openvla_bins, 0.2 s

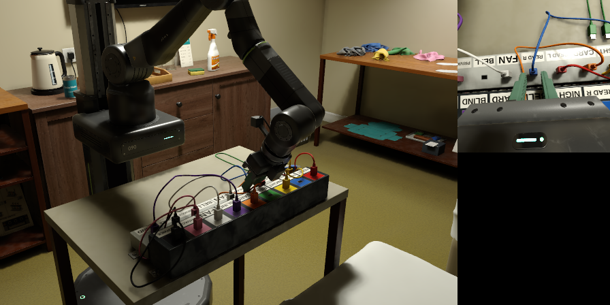R 58 80 1097, -36 62 70, 75 -26 61, 26. Base. Camera 566, 0 -93 -38

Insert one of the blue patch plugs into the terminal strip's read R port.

133 101 112 115 133 116 53 128 128 128
